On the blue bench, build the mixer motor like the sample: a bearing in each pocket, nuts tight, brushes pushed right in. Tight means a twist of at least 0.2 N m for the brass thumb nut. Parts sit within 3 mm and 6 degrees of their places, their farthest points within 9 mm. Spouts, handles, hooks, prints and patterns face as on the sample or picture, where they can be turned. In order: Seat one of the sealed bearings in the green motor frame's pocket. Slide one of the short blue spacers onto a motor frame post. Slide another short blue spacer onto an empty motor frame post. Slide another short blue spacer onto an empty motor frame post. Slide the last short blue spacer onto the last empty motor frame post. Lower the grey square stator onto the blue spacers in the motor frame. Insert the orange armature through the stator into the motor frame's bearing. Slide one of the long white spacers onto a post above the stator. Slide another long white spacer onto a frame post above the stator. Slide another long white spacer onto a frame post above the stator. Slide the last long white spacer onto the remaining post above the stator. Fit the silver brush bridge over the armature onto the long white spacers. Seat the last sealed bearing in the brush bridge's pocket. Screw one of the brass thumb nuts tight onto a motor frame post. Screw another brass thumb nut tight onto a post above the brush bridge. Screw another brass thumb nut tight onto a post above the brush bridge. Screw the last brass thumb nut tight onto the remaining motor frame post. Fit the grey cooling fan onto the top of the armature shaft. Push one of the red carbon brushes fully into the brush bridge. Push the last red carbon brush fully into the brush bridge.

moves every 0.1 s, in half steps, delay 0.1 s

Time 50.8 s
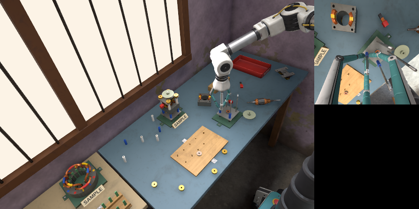C543 R552726476501600503581501441015t500487701i513507701m489506700e631619494

R473358507t500491499i507504499m492505499
R461358513
R441366522500498500500i502501499e467438492
R427372528498498499500
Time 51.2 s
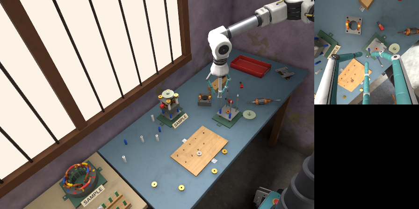C543 R548702478500600503581501441034t500477700i520512700m480511699e632608495

R420376531498496499500
R418378532
R418378532499496502500
R418380532
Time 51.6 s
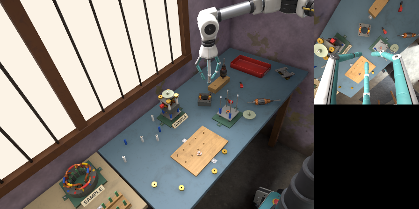C543 R535680484501600502582500443035t500477700i521512699m480512699e622598492

R418380532499498502500
R419384533500498500500
R428396527498498499500
R439410522500498500500
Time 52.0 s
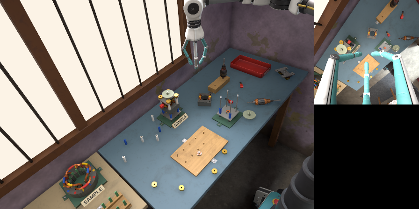C543 R520660490500600501583500444035t500477700i521512699m480512699e609590484

R456434516
R470452510
R484474504
hold
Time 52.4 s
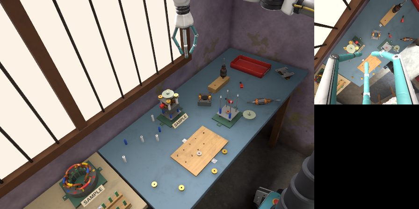C543 R511647494500600500583500445035t500476700i521512699m480512699e598585475

hold
hold
B500501501
B499506511
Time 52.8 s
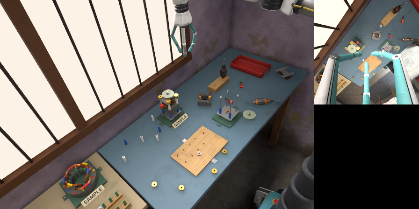C543 R510645494500600500583500445035t500476700i521512699m480512699e597585474

B497516528
R494498492500500500500 B495527545
R488498484 B494534556
B494535558
